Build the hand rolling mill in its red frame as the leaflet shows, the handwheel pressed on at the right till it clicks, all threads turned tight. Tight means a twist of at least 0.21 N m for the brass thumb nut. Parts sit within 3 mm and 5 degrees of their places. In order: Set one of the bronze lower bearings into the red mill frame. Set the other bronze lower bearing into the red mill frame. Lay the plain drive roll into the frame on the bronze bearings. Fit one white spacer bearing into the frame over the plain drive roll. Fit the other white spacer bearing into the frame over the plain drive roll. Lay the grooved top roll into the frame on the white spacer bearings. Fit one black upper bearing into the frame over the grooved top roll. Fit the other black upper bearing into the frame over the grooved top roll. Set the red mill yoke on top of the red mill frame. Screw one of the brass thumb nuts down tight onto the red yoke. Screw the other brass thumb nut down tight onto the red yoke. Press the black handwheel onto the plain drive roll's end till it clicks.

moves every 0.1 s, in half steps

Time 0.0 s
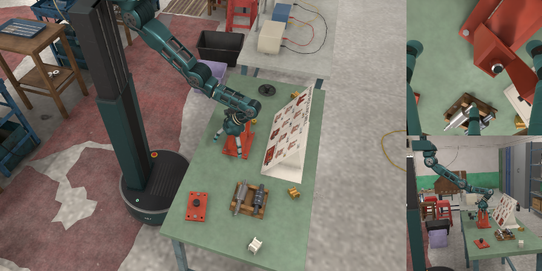C548 R530778484500600500598500481148t500416653i573542652m427542653e490699511

R490496504
R492496503500496500500
R494494501501488497500
R497492502501480497500
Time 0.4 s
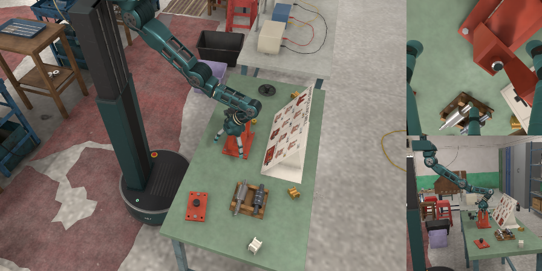C548 R531778484501600500599499487148t500416653i573542652m427542653e491698511

R499490503501472497500
R504486502502464496500
R508484502502456496500
R513476499502448496500
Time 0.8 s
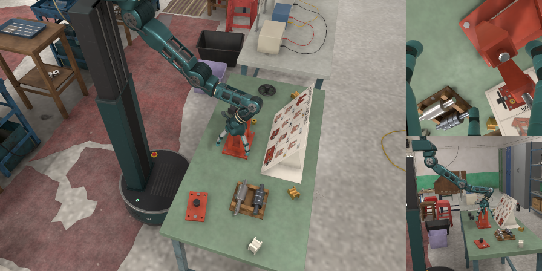C548 R534775483502600503599497516148t500416653i573542653m427542653e491699513

R517466497501442497500
R518458496501440497500
R520452497502440499500
R520442497502440499500t500506500i495497500m505497500
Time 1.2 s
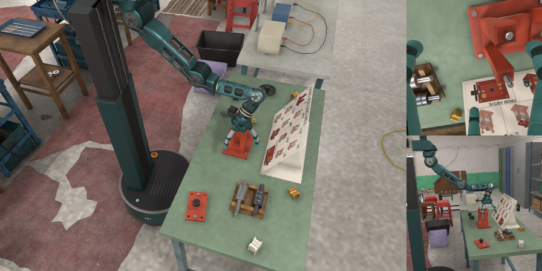C548 R540766482502600505582495556148t500416653i573542653m427542653e491701516

R523432495500438500500t500512500i490494500m510494500
R521420496500438500500t500511500i490494500m510494500
R521410499499438498500t500509500i491495500m509495500
R514406500498438497500t500506500i492495500m508495500
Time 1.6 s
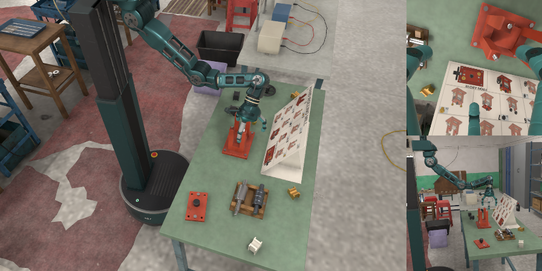C548 R545749481500600505549495587124t500429653i561535653m439535653e491702518

R509402504498440497500t500505500i497498500m503498500
R505404509498440497500t500505500i497498500m503498500
R502410511498440497500t500500501i493496501m507496501
R499426510497442499500t500516501i473484498m527484498
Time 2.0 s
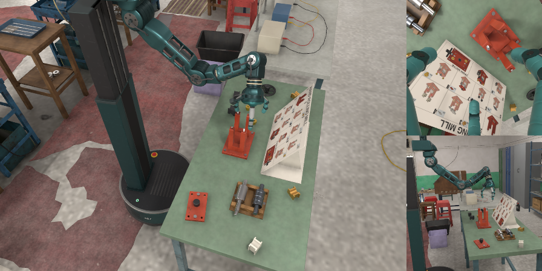C548 R547729482501600504506496600111t500434653i554531653m446531653e491702520

R495440508496448500500t500501499i500500499m500500499
R494454506494456501500t500512499i490494499m510494499
R495466503495464503500t500493499i514508500m486508500
R495478503497472502500
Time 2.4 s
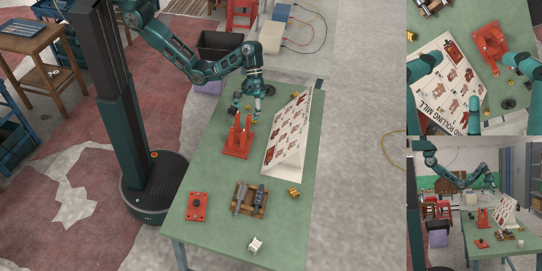C548 R547719483499600500475500597097t500440653i548528653m452528653e492701520

R497484502498480501500
R496492500498490501500
hold
hold
R497500502500500500500
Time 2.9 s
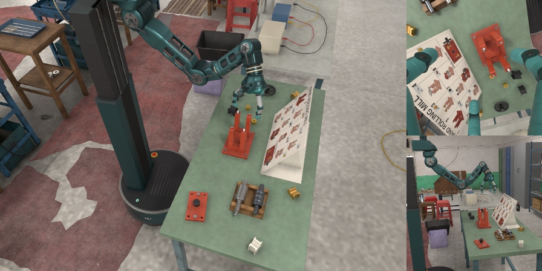C548 R547718483498600498469501595111t500436653i555532653m445532653e492701520

hold
R497506502
R496520500e506510499
R496538500e506528499
R497546499e509536499
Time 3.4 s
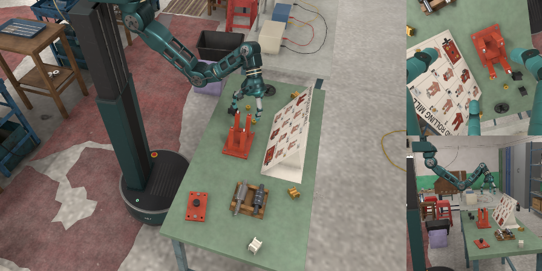C548 R546722483498600498469501595111t500436653i555532653m445532653e492705520

R498540501e509534499
R498528501e509522499
hold
hold
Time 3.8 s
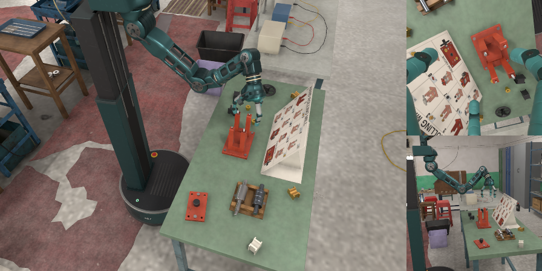C548 R547728483498600498469501595111t500436653i555532653m445532653e492711520

hold
hold
hold
B501500500
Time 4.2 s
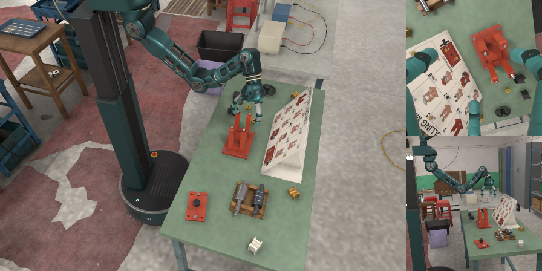C548 R547728483498600498469501595111t500436653i555532653m445532653e492711520

B508500502
B518500506
B530500510
B541500513
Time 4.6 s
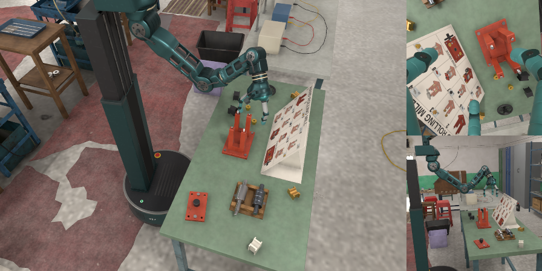C548 R556727484499600498467501594112t500436653i555532653m445532653e499711520

B550501516
B557501519
B562501519
B566501519
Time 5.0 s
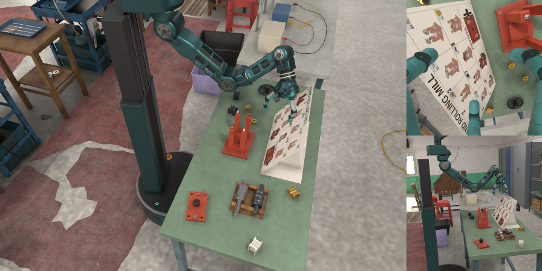C548 R585728488498600498462501592112t500436653i555532653m445532653e524711520

R497500502 B567501521
B567501520
B563501519
B557501518
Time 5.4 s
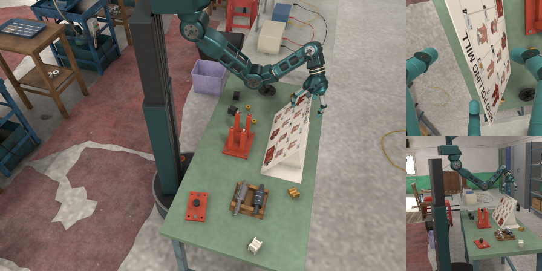C548 R614728494498600498457501590112t500436653i555532653m445532653e554711523

B551501516
R504504500 B543501513
B532501509
B521500505
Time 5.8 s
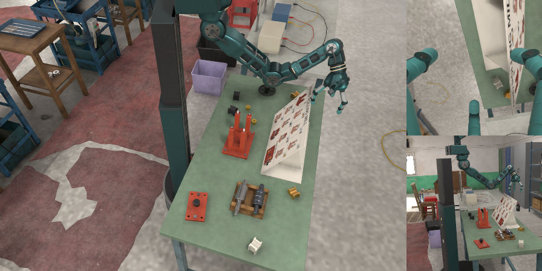C548 R635729499497600498453500588112t500436653i555532653m445532653e573710526

hold
R486492500
hold
hold
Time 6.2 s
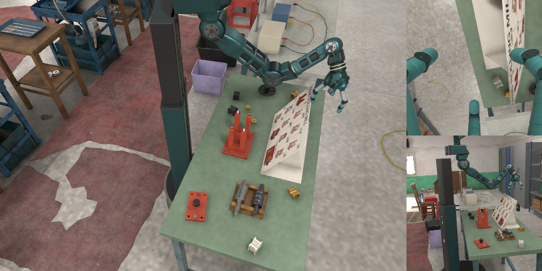C548 R633728499498600498453501588112t500436653i555532653m445532653e576710525

hold
hold
hold
hold
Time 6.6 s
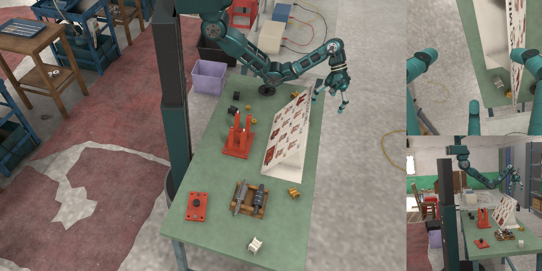C548 R635728499498600498453501588112t500436653i555532653m445532653e575710526

hold
hold
R502506522500492500500t500503500i499499500m501499500
R502510548500484500500t500509500i494497500m506497500
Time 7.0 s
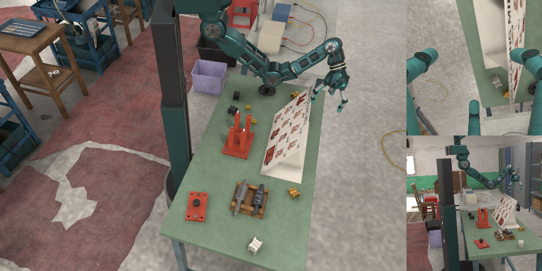C548 R634729502498600498450501587110t500437653i555532653m445532653e575711526

R501512577500476500500t500513500i491495500m509495500
R498510595500472500500i490494500m510494500
R496512608500468500500i490494500m510494500
R498512612502466499500t500503500i491495500m509495500
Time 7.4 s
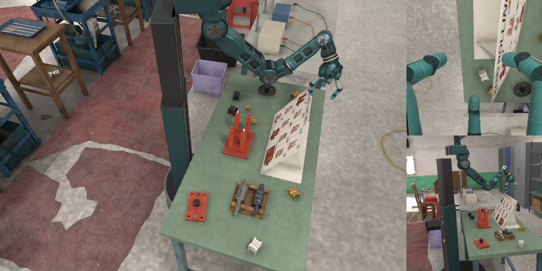C548 R634731519499600497435501576087t500448653i545526653m455526653e572715536

R501514612503464501500t500503500i496498500m504498500
R500516610501464502500t500504500i496498500m504498500
R500518610500464500500t500505500
R500518610502464499500t500503499i495497499m505497499
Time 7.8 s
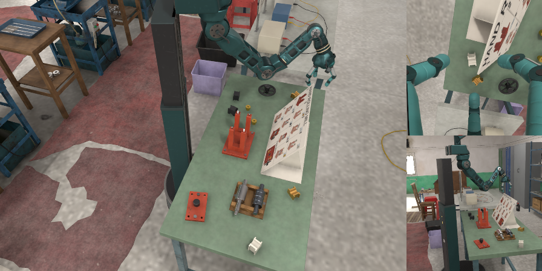C548 R634735546500600498415501553075t500453653i539523653m461523653e569718547

R498522612502466499500t500513497i482490495m518490495
R498526612503466501500t500501500i500500499m499500500
R499530609503466501500i504502501
R500534606502464499500m491505502
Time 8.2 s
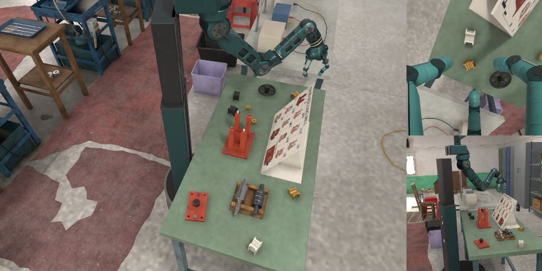C548 R634740567500600498406500533065t500457652i534520651m465520652e566719557

R500542603502464499500
R500550599502464499500i502501500
R500560592502466499500
R499572583503466501500
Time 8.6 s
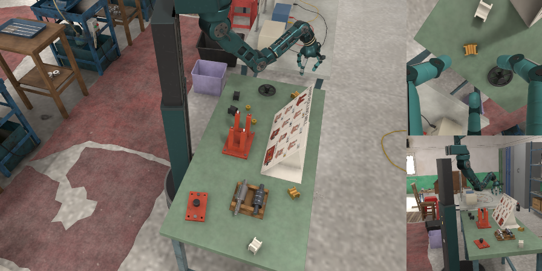C548 R634750588500600498400500507072t500455653i538522652m462522652e562720564

R501580566503466501500
R501582547502470499500
R500572523503476498500
R500554507502484499500
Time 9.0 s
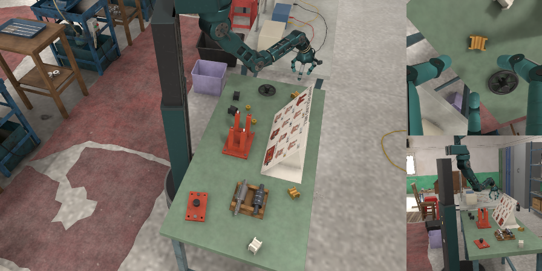C548 R634768599500600499401500483072t500455653i539522652m462522652e559721566

R502528499502492499500
hold
hold
hold
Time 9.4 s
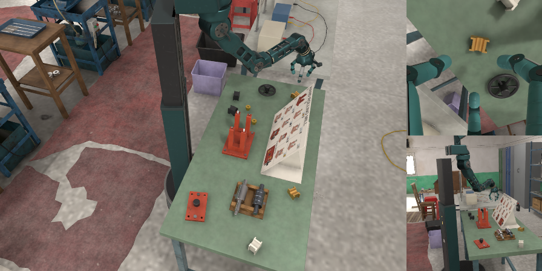C548 R634770599500600500402500481072t500455653i539522652m462522652e559722565

R500500500500508500500
R500498500500516500500
R497496499500524500500
R497496499500532500500
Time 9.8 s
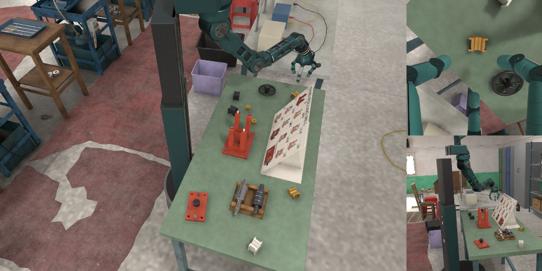C548 R633770599500600500400500495072t500455653i539522652m462522652e559721566

R497496499500542500500
R496496500500550500500
R496494500500556500500
R496494500500560500500
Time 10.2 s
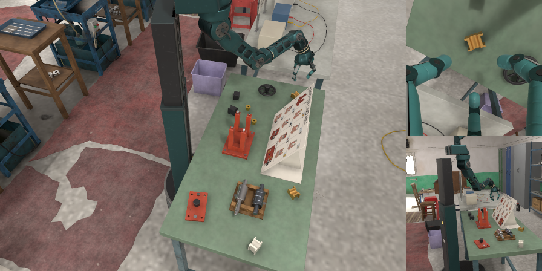C548 R633769599500600501405500532072t500455653i539522652m462522652e560719569

R494494499500562500500
R494496499498560501500
R496496500498556501500
R497496499500550500500
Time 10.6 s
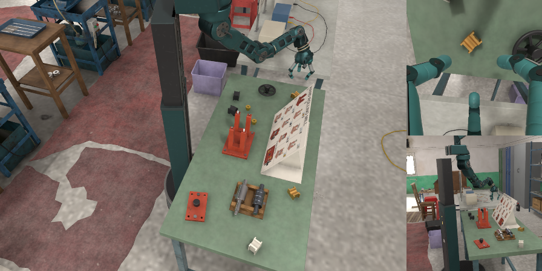C548 R632768599500600500428500569072t500455653i539522652m462522652e563713574

R496496498500542500500
R497496499498534501500
R498496501500524500500
R497498499500516500500
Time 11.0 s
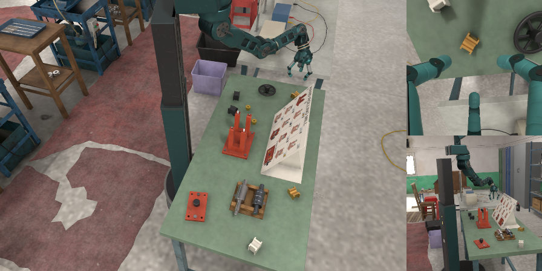C548 R631767599500600500444500583072t500455653i539522652m462522652e566709577

R497500499500510500500
hold
R500500500
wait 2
R500508500e500508500
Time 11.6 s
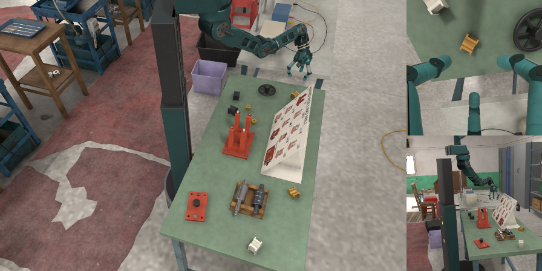C548 R631767599500600500448500585072t500455653i539522652m462522652e567708577

R500522500e500522500
R500538500e500536500
R500548500e500542500
R500552500e501542502
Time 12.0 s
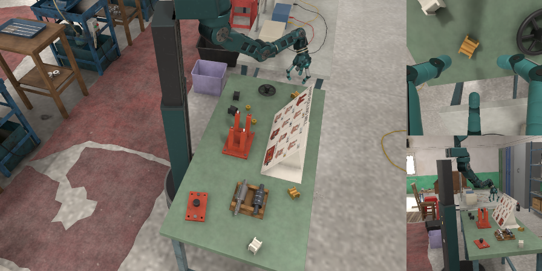C548 R631775599500600500448500585072t500455653i539522652m462522652e567714577

R500548500e501540502
R500540500e500540500
R500538500e500540500
R500538500e500540500
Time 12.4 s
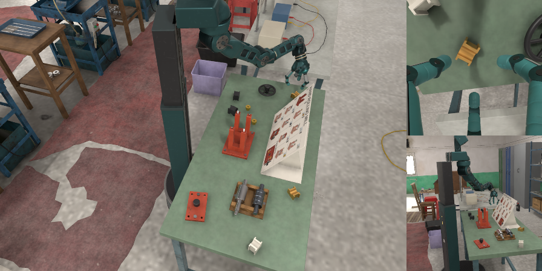C548 R631784599500600500448500585072t500455653i539522652m462522652e567723577

R500540500e500540500
R500538500e500540500
R500538500e500540500
R500532500e500540500
